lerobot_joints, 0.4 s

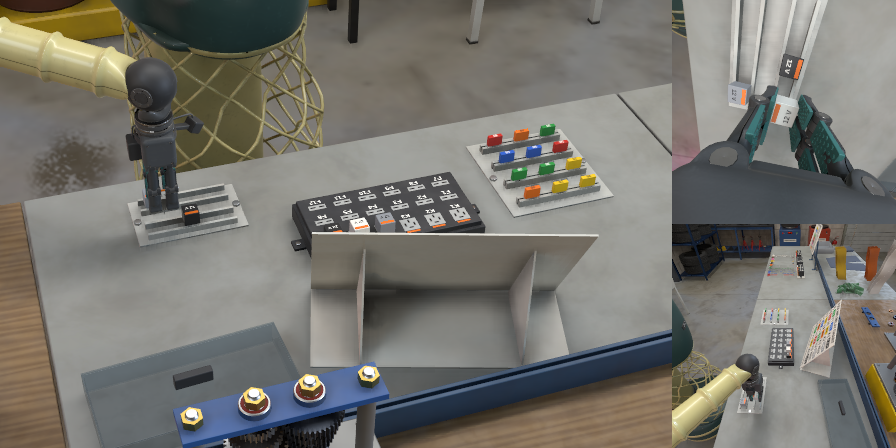R joints 125 82 49 126 90 82 -29, 540 -438 91, 0 0 -100, 95 -31 0, 27. Torso joints 622. Base. Camera 1933 -1039 1336, -62 43 -66, 56 83 2
{"j1.pos": 124.8, "j2.pos": 81.9, "j3.pos": 49.2, "j4.pos": 126.3, "j5.pos": 89.9, "j6.pos": 82.2, "j7.pos": -29.4, "grip.pos": 24, "t1.pos": 621.9, "forward.pos": 0.0, "left.pos": 0.0, "turn_left.pos": 0.0}

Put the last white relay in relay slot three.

{"j1.pos": 122.6, "j2.pos": 69.5, "j3.pos": 52.5, "j4.pos": 123.0, "j5.pos": 95.6, "j6.pos": 78.7, "j7.pos": 8.5, "grip.pos": 0, "t1.pos": 621.8, "forward.pos": 0.0, "left.pos": 0.0, "turn_left.pos": 0.0}
